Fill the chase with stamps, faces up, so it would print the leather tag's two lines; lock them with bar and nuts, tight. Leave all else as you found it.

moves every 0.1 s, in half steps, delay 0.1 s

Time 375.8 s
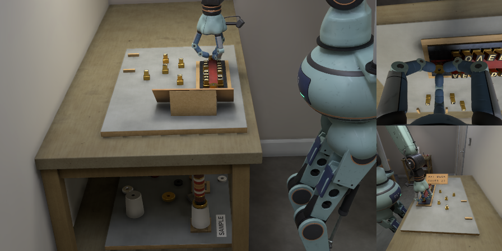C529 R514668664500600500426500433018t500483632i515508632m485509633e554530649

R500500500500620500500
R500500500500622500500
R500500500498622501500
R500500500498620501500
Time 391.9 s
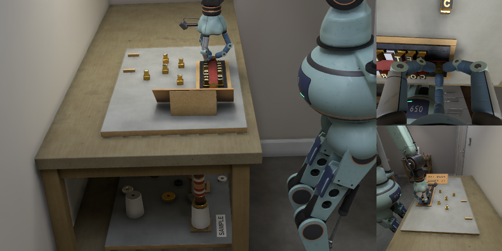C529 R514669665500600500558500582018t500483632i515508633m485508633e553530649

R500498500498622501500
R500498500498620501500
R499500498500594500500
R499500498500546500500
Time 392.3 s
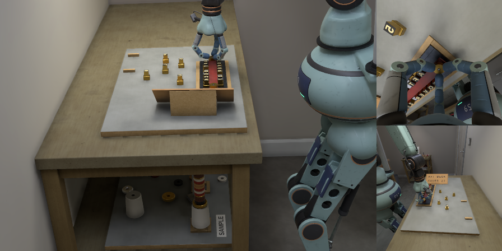C529 R514669665500600500600500505018t500483632i515508633m485508633e553530650

Rm505495495
hold
hold
Rt500501499i497499499m503497498
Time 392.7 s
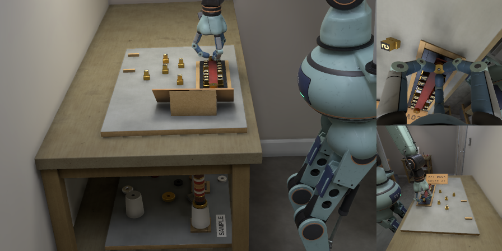C529 R514669665500600500599500485018t500483632i515508633m485509633e553530649

Rt500501500i499500500m500500501
Rt500498500i502501500m498501500
Rt500496500i503502500m497502500
R500500500t500497500
Rt500498500
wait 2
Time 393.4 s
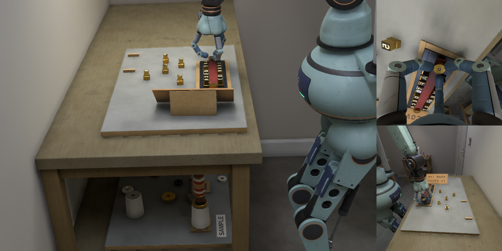C529 R514669664500600500599500485024t500480632i518510633m483510633e553530649

R500496500
R500490500
R500490500500472500500
R500496500500426500500
R500500500502392499500
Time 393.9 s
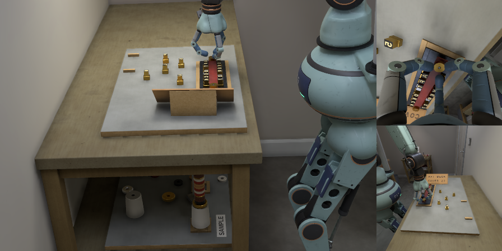C529 R514667664500600500600500493025t500480632i518510633m482510633e554529649

R500500500502382499500
R500500500502378499500
R500500500500380500500
R500500500500380500500
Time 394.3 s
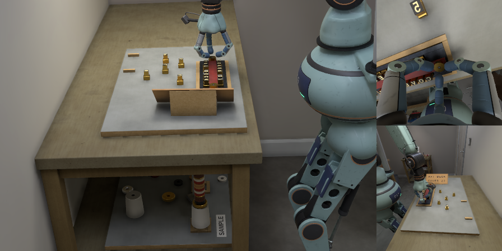C529 R514667664500600500563500577025t500480632i518510633m482510633e554529649

R500500500502378499500
R500500500502378499500
R500500500502378499500
R500500500500380500500
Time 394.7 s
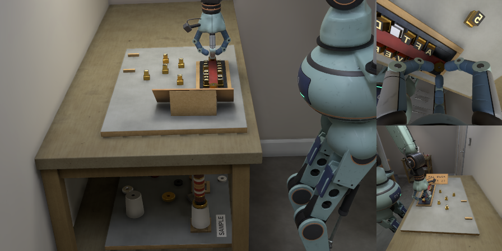C529 R514667664500600500479500598025t500480632i518510633m482510633e554529649

R500500500500380500500
R500500500502380499500
R500500500502378499500
R500500500500380500500
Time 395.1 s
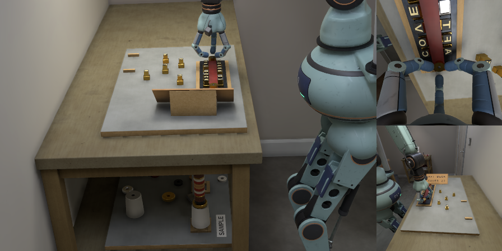C529 R514667664500600500410500544025t500480632i518510633m482510633e554529649

R500500500500380500500
R500500500502380499500
R500500500503382500500
R500500500500380500500
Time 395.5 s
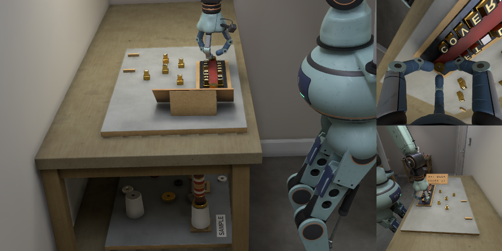C529 R514667664500600500410500457025t500480632i518510633m482510633e554529649

R500500500502380499500
R500500500502378499500
R500500500502380499500
R500500500500382500500
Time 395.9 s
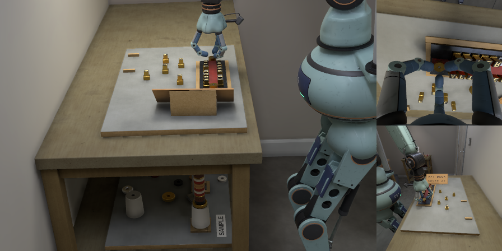C529 R514667664500600500478500402025t500480632i518510633m482510633e554529649

R500500500500382500500
R500500500501380502500
R500500500501380502500
R500502500502406499500
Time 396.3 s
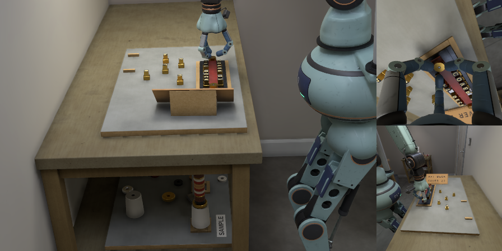C529 R514667664500600500562500422025t500480632i518510633m482510633e554529649

R500508500502454499500
R500510500t500505500i495498500m504497500
hold
Rt500505500i495497500m504497500
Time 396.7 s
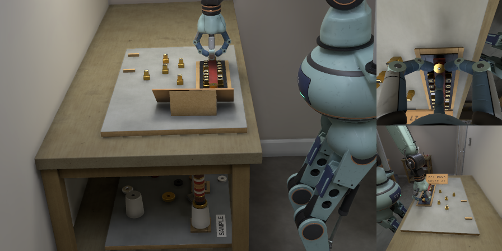C529 R514668664500600500584500445023t500480632i517510633m483510633e553530649

Rt500499500i495497500m505498500
Rt500501499i498498498m502499498
Rt500503498i495497496m505498497
Rt500505497i494497495m506497495
hold
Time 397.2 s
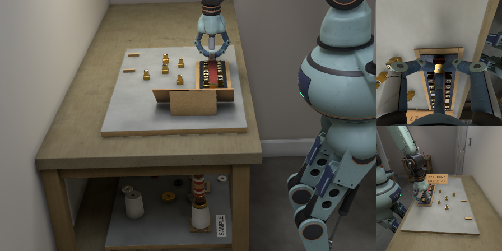C529 R514668665500600500583500445018t500483633i514508633m485508633e553530649

R500500500500526500500t500504498
R500500500498570501500
R500500500498602501500
R500500500498612501500
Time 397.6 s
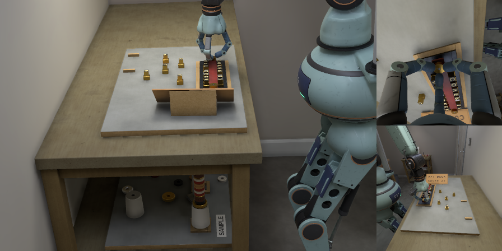C529 R514669665500600500551500414018t500483632i514508633m486508633e553530649

R500500500500612500500
R500500500499612498500
R500500500497614500500
R500500500498612501500
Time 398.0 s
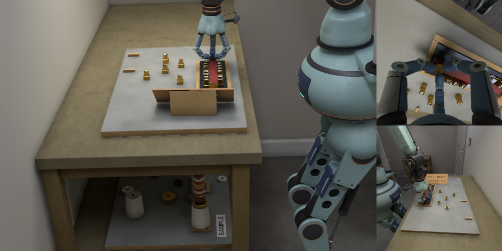C529 R514669664500600500470500405018t500483633i516507633m486510633e553530649

R500500500498614501500i492499496m504493496
R500500500498614501500t500503498i493500496m503492496
R501500502500614500500m502489496
R501500502499614498500i493500496
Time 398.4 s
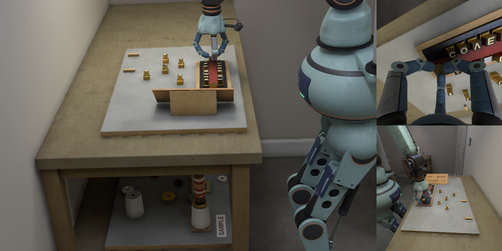C529 R514669664500600500409500459018t500483633i516506633m486510633e553530649

R498500501498616501500i491501496
R501500502498616501500t500502499i493498497m506495496
R503500500498614501500
R502500499498612501500t500502500
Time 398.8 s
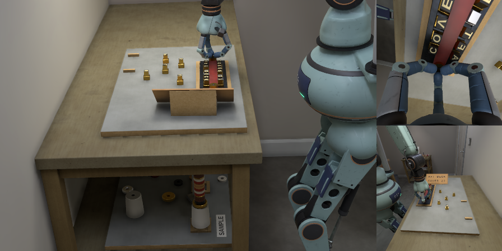C529 R514669665500600500409500542006t500487630i507505629m491504630e553530649

R500500500498588501500t500502502i500499503m501501503
R500500500500544500500t500502502m501500503
R500500500t500503502i499499503m502500503
Rt500504501i497498501m503498501
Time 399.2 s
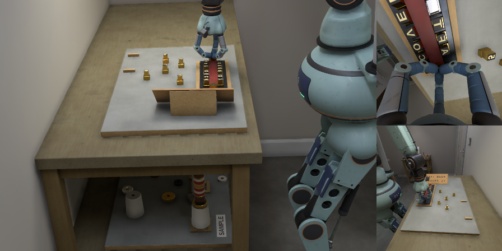C529 R514669665500600500434500575004t500489632i508505632m492505632e553530649

Rt500504500i496498500m504498500
R500500500500500500500t500492500i508504500m492504500
Rt500486501i511506500m487508499
Rt500489499m489507499
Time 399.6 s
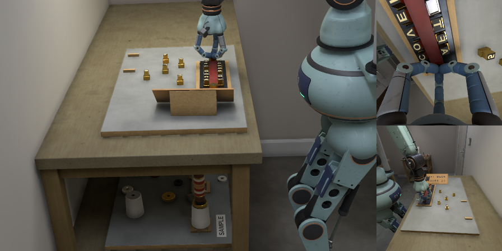C529 R514668664500600501434499575006t500488633i509505633m491505633e554530649

Rt500494500m494504500
Ri503502500
hold
hold
R500496500t500501500
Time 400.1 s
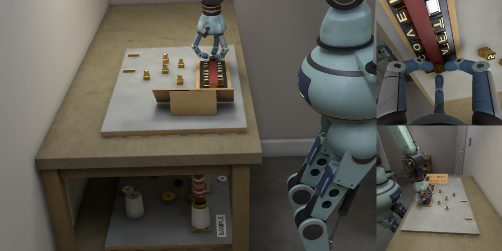C529 R514668664500600501434500575026t500479633i518510633m482511632e554530649

R500492500500490500500
R500494500500452500500
R500498500502416499500
R500500500502400499500
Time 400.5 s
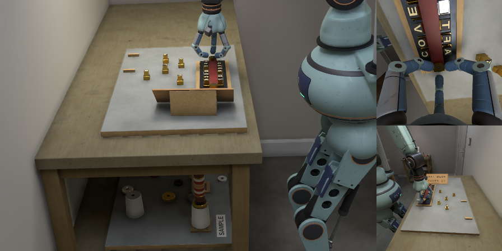C529 R514667665500600501413500549025t500480633i518510633m482511632e554529649

R500500500502396499500
R500500500502396499500
R500500500502396499500
R500500500502396499500
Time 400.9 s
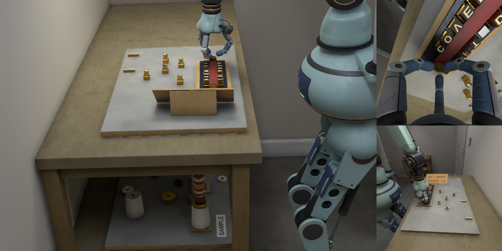C529 R514667665500600501401500483025t500480633i518510633m482511632e554529649

R500500500502398499500
R500500500502396499500
R500500500500396500500
R500500500500396500500
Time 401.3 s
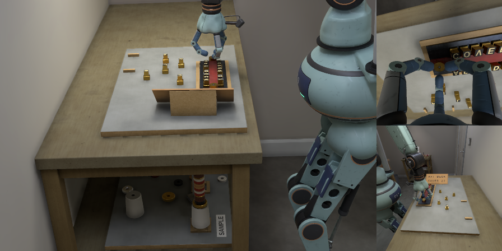C529 R514667664500600500449500414025t500480633i518510633m482511632e554529649

R500502500502404499500
R500508500502444499500
R500512500t500505500i495497500m504497500
R500510500500498500500
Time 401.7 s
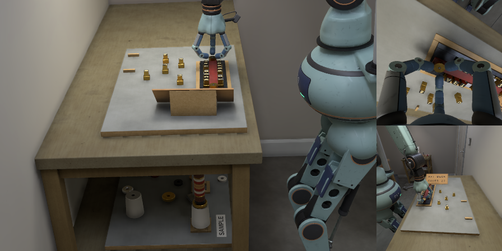C529 R514669664500600501492501400024t500481633i517510633m482510632e553530649

hold
Rt500499500i500500499m504498500
Rm502499500
Rt500503497i494496496m505498497
R500502500500506500500
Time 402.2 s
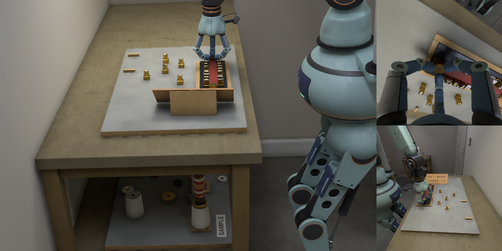C529 R514669664500600501492501400018t500482632i515509632m486508633e553530649

R501500502500534500500t500504498m504498497
R500500500500560500500m505498497
R500500500498572501500t500504498i492497496m505496496
R500502500498566501500t500505498i491498496m505495496
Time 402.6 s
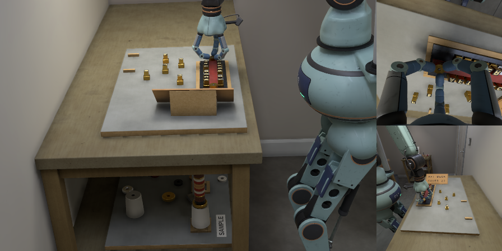C529 R514669664500600500456500410018t500483632i516506633m487510632e553530649

R498502501500542500500t500505497i489499495m505493495
Rt500506497i488499494m506491495
R498502501i487500494m506489494
Rt500507496i486500493m506488493
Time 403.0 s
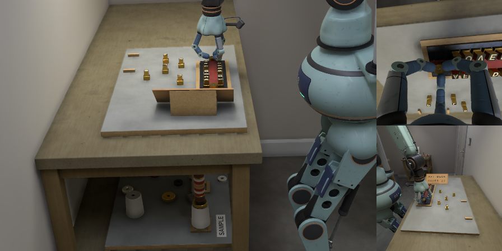C529 R514669664500600501441501420018t500483632i516505633m487512632e553530649

R498502501500510500500
R498502501498554501500t500508495i484500492m507487492
R498502501498586501500i484500491m508486492
R498502501500562500500t500509495i483500491m508485491
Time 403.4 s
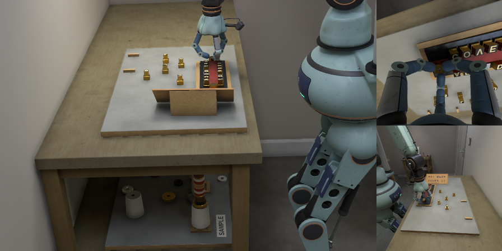C529 R514669664500600500417500444018t500483633i515506633m488512632e553530649

Rt500510494i483499490m508483490
R500502500500504500500
Rt500512493i483497489m508481489
R500502500500512500500
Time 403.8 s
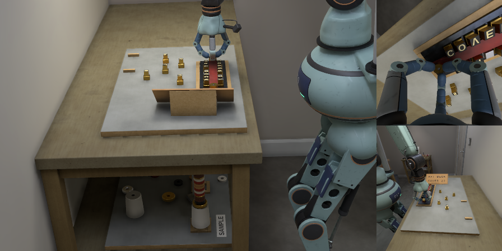C529 R514669664500600500412500452018t500482633i514507632m489513632e553530649

R500502500500556500500t500513492i482496488m509480488
R501502502498586501500t500513491i481496487m509479486
R500502500498562501500
Rt500515490i480496486m509477485
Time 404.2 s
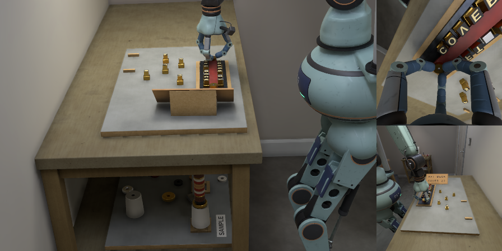C529 R514669664500600500400500492018t500482633i515506633m489513632e553530649

R500502500501506502500i479497486m510476484
Rt500516489i478497485m510475483
hold
R501502502500510500500i477497484m511473481
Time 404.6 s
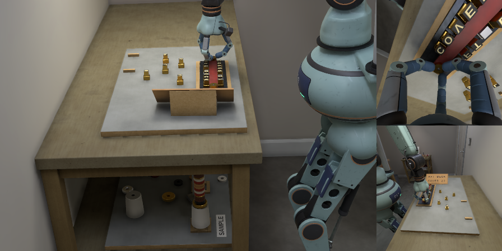C529 R514669664500600501400500493018t500482633i515506632m489513633e553530649

R501502502500538500500
R500502500498558501500t500518488i476497483m512472480
R501502502498542501500
Rt500519487i475499483m511470479
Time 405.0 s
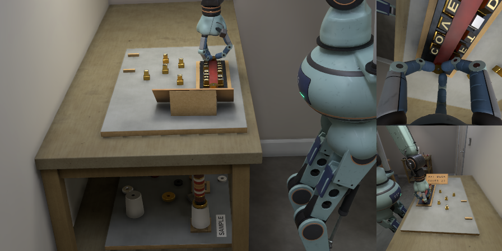C529 R514669664500600501402500519018t500482633i515504632m490515632e553530649

Rt501520485i474500482m511469478
hold
R501502502500496500500t500514490i481497487m511477484
R501502502500466500500t500504498i494500498m504494497
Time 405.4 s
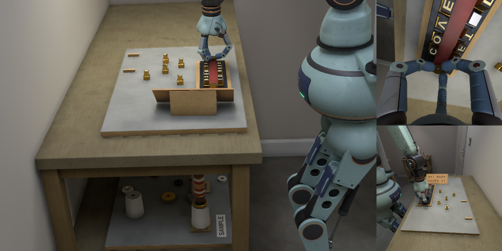C529 R514669664500600501402500520018t500482633i515504632m490515632e553530649

R501502502500444500500t500499500i501501500m499501500
R503498503500460500500t500496500i504501500m498502500
R501494504500484500500t500494500i507501500m496503500
Rt500496500m496503500
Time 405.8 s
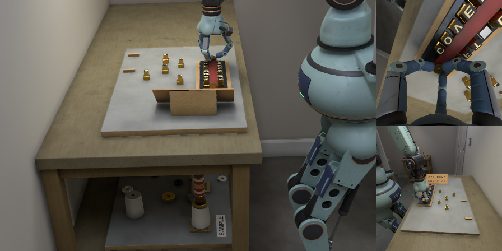C529 R514668665500600500400500493024t500479633i517506632m488516633e554530649

Rt500499500i503503500m495499500
Ri500504500m496497500
Rm496495500
R500498500
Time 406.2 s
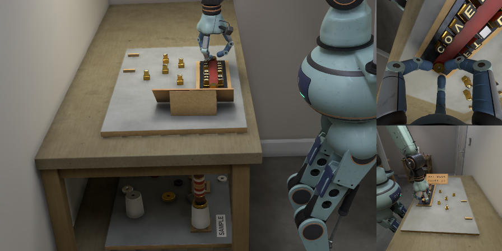C529 R514668665500600500400500493028t500477633i519510632m483514633e554529649

R500488500i500501500
R500474500m499499500
R502452499
R502434499t500494500i506504500m493503500
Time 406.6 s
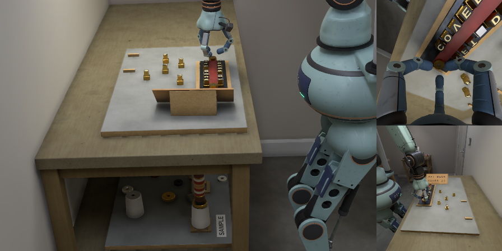C529 R514662665500600501400500493028t500477633i519510633m481511633e558526648

R507426499t500488504i514509507m486508507
R513424500t500485507i513508507
R518430500
R518440500t500495503
